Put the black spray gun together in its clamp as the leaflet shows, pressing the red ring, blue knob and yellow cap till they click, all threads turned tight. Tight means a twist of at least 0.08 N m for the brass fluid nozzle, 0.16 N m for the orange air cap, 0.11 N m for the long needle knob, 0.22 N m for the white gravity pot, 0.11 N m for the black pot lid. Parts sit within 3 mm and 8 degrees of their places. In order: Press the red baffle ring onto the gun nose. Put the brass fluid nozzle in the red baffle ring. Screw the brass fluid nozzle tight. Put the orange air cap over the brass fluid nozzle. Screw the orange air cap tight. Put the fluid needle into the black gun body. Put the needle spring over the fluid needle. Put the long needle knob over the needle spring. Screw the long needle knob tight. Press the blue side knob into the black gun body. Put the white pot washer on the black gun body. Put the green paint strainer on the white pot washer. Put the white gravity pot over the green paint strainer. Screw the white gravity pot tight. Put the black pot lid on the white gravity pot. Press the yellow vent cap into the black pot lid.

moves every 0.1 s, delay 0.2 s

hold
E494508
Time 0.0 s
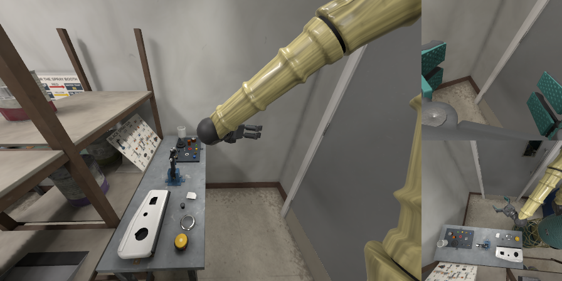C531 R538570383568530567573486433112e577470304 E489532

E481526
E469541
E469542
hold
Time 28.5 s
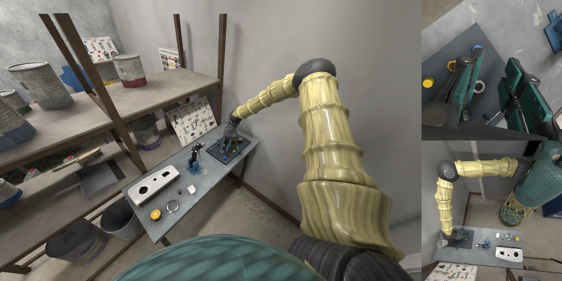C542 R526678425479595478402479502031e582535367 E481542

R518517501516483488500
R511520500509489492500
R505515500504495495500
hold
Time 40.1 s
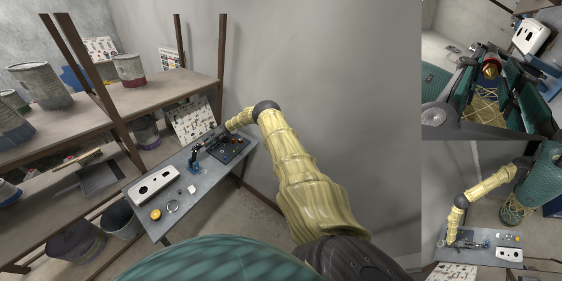C542 R491660420432500427471592526029e560579378 E481542

R500500500537500539500
R500500500537500540500
R500500500537501539500
R499500499537501539500
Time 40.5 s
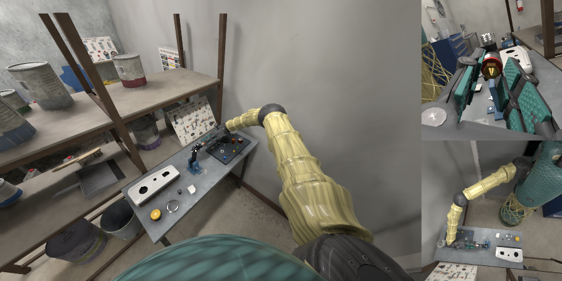C542 R491660420432500427431535564029e566583377 E481542

R500499499537500539500
R500499500537500539500
R499499500537500539500
R500499500537500539500
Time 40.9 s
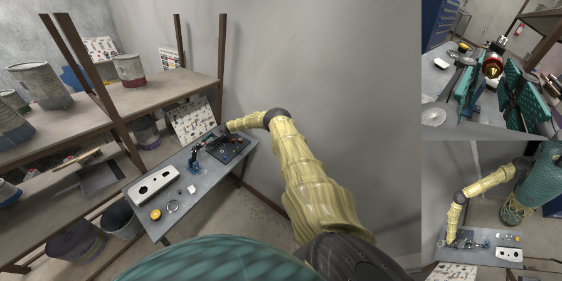C542 R491660420431500427434457562029e573588376 E481542

R500500499537500539500
R500500499537500539500
R499499500537500539500
R499500500537500539500
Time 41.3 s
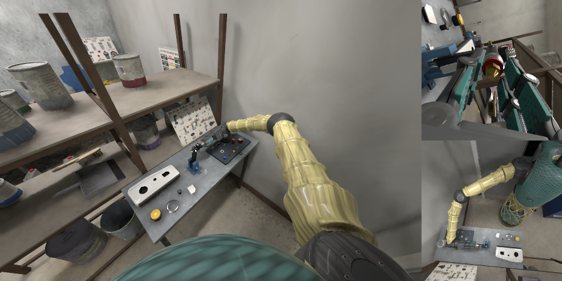C542 R491660420432500427484402515029e577593374 E481542

R500500500537500540500
R500500499537500539500
R499499499537500539500
R499499499537500539500
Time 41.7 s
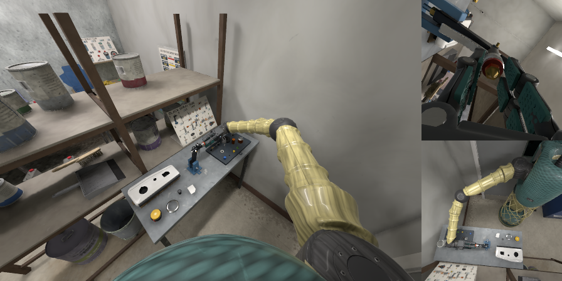C542 R491660420432500427535412468029e581599372 E481542

R500500500537500539500e508518494
R500500500536500539500
R500500499536500539500
R499499499537500540500
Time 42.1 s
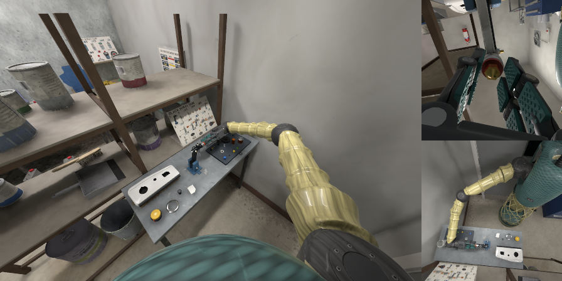C542 R491661420432500427570473434029e584606370 E481542

R499499499537500540500
R499500499534501536500
R500500500528501530500
R500500500520500521500
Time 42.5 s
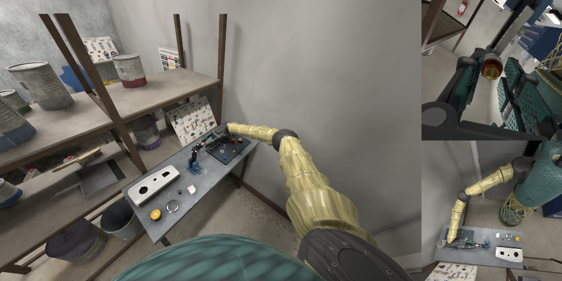C542 R491660420432500427563549440029e586611368 E481542

R499499500510500510500
R499499499502500503471
hold
hold
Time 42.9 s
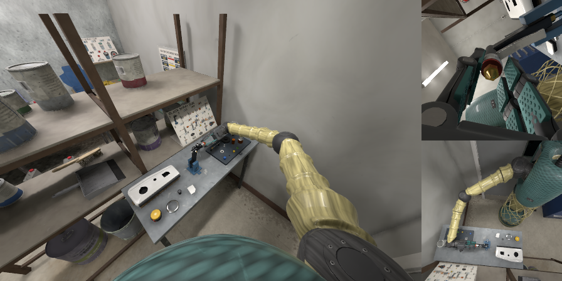C542 R491660420432500427551571451029e587613367 E481542

R500500500
hold
hold
R500500500494500493500
R500500500480500478500e499495502
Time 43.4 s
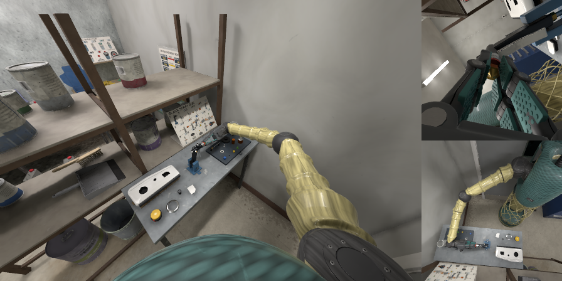C542 R491660420432499427551570451014e587613368 E481542

R500500500469500466500
R500500500464500462500
R500500500463500461500
R500500500463499460500
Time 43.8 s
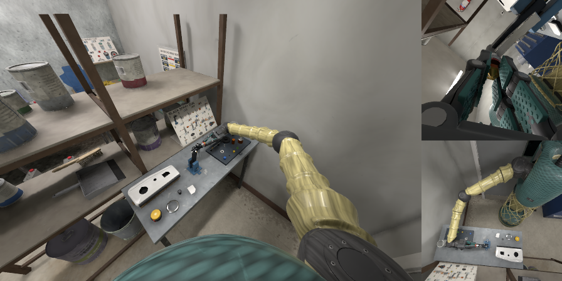C542 R491661420431499427571519432014e586610369 E481542

R500500500463499460500
R499500500463499460500
R499500500464499461500
R500500500464499461500e492487505
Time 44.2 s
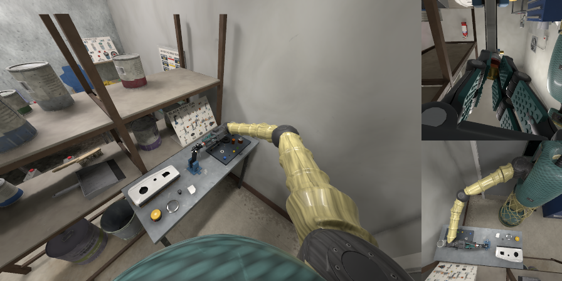C542 R491661420431499428563450441014e583603371 E481542

R500500500463499460500
R500500500463499460500
R500500500463499461500
R500500500463499461500
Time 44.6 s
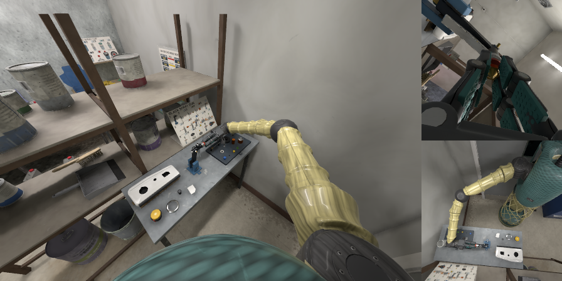C542 R491660420431499428518403484014e580596373 E481542

R500500500463499460500
R500500500463499460500e489490504
R500500500463499461500
R500500500463500461500
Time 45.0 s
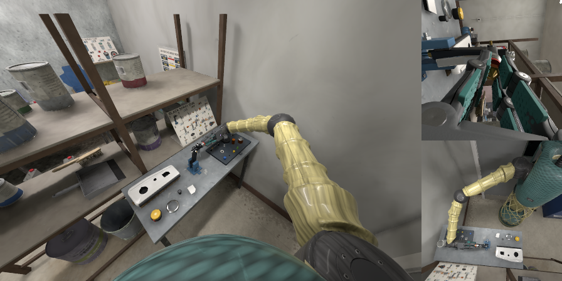C542 R491660420431499427462416537014e576591375 E481542

R500500500463499460500
R500500500463499460500
R500500500464500461500
R500500500464500461500
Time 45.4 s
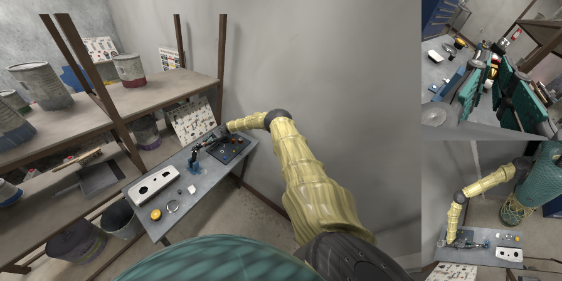C542 R491660420431499427429480567014e570586377 E481542

R500500500463499460500
R500501500463499460500
R500500500463500461500
R500500500464500461500
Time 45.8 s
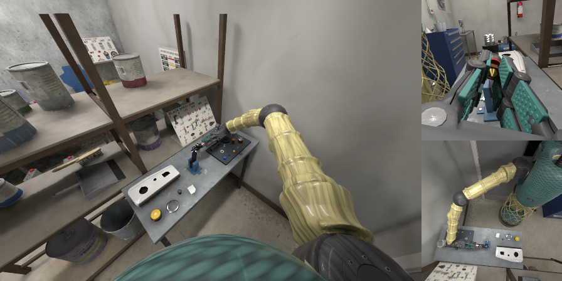C542 R491660420431499427440557556014e563581378 E481542

R500500500463499461500
R500500500463499460500
R500500500463499460500
R500500500463500461500
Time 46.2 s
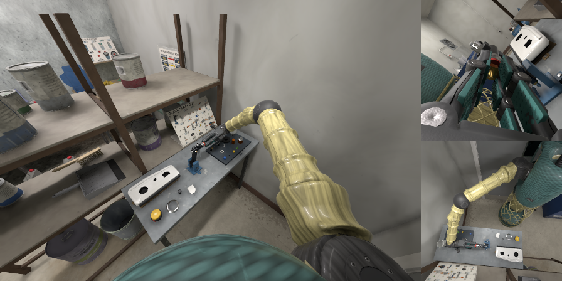C542 R491660420431499427488599510014e556578378 E481542

R500500500466500464500
R500500500472499470500
R500500500481499479500
R500500500491500490500
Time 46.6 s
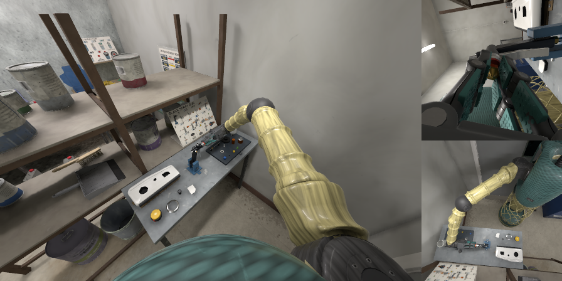C542 R491660420431499427541582460014e549576378 E481542

R500500500498500497500
hold
hold
R500500500500500500515
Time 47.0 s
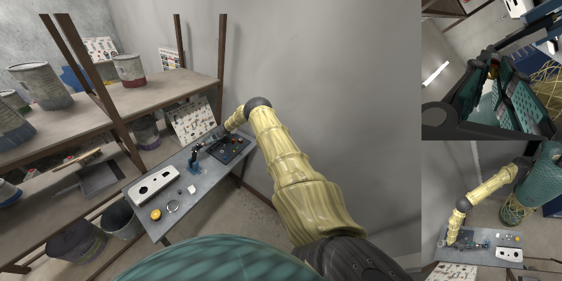C542 R491660420431499427551570451014e548575378 E481542

hold
R500500500
hold
R499500499506500506500
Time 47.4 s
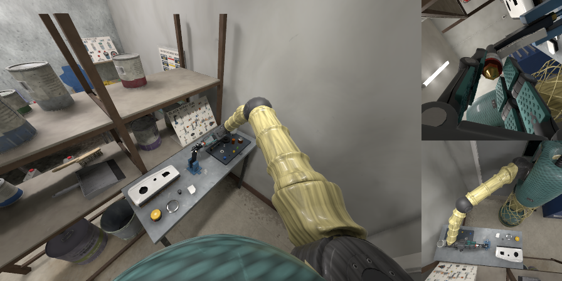C542 R491660420431499427551570451029e548576378 E481542

R499500499520500521500
R500500500532500533500
R500500500537500538500
R500500500537500539500
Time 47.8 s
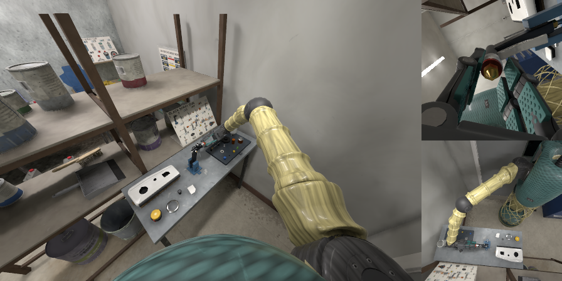C542 R491660420431499427535587466029e551576378 E481542

R500500499537500539500
R500499500537500539500
R500499500537500539500
R500500500538500539500
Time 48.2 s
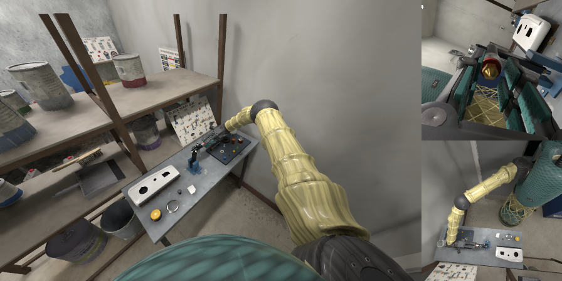C542 R491661420431500427479596520029e558579378 E481542

R500500499538500540500
R500499499537500540500
R499499500536500539500e517513497
R500499500537500539500
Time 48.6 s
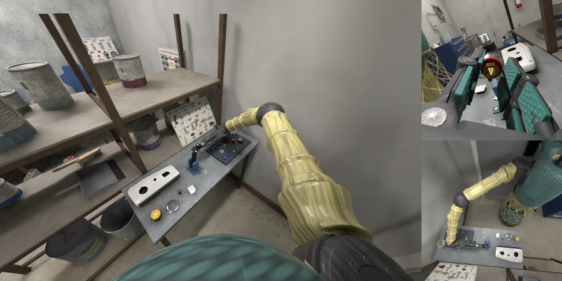C542 R491661420432500427434544561029e565583377 E481542

R500500499537500539500
R500500500537501539500
R499500500537501539500
R500499500537500539500
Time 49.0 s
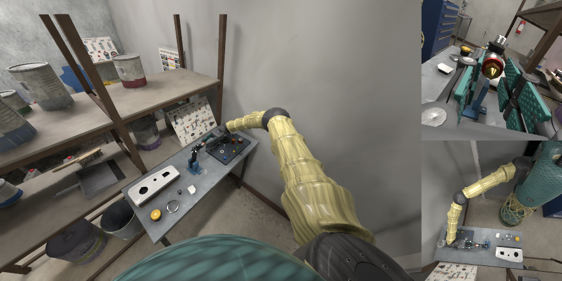C542 R491661420432500427431466564029e572588376 E481542

R499499499537500539500
R500500499537500539500
R500500500537500539500
R499500500537500539500
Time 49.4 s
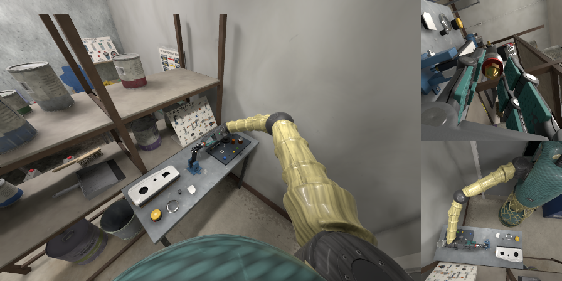C542 R491661420432500427477405522029e577593374 E481542

R499499500537500539500e512518495
R500500499537500540500
R500500499537500540500
R500499500537500539500
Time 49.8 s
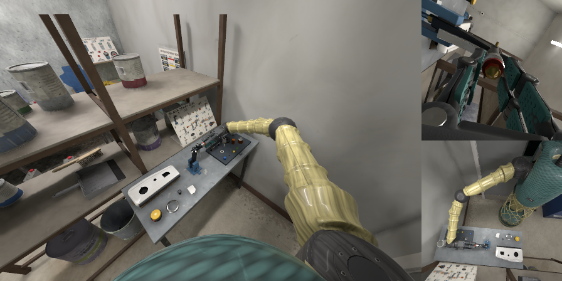C542 R491660420432500427528408474029e582600372 E481542

R500499499537501539500
R499499499536501539500
R499500499537500539500
R499500500537500539500
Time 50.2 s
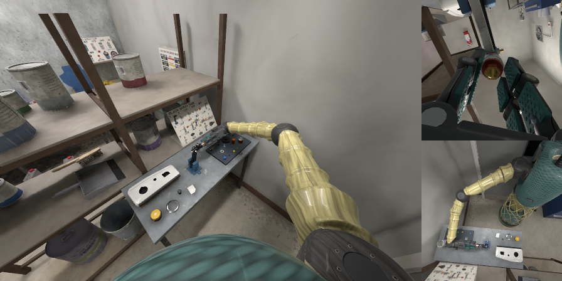C542 R491660420431500427568464436029e585605370 E481542

R500500500537500539500
R500500499534500536500
R500499500528500530500
R499499500519500521500
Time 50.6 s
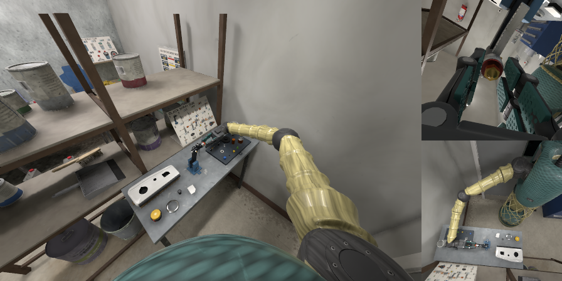C542 R491660420432500427566542438029e586611368 E481542

R499499500509500510500
R500500499503500503471
hold
hold
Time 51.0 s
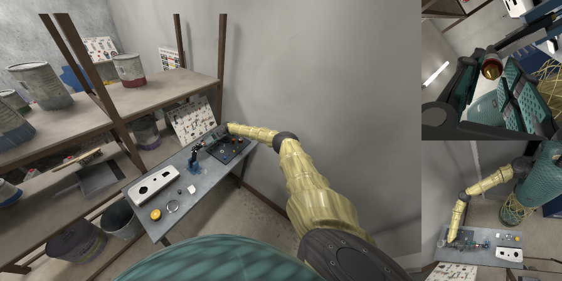C542 R491660420432500427552570451028e587613367 E481542

hold
R499500499494500494500e500500500
R499500499480500479500
R499500499468500466500
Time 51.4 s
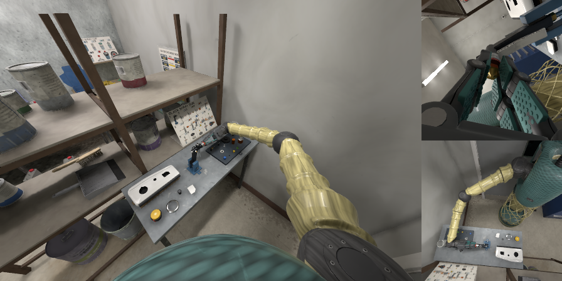C542 R491660420432500427552570451014e587613368 E481542

R499500499464500461500
R499500499464500461500e497488504
R499500499464500461500
R499500499464500461500
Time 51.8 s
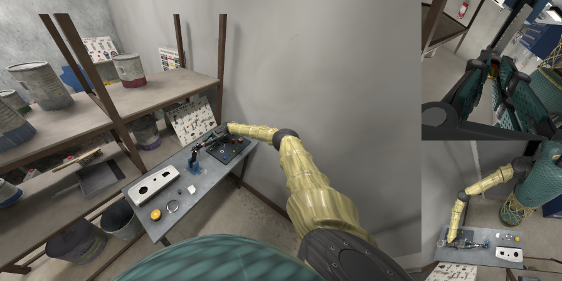C542 R491660420431499427572510432014e586608369 E481542

R499500499464499461500
R499500499463499461500
R499500499463499461500
R499500499464499461500
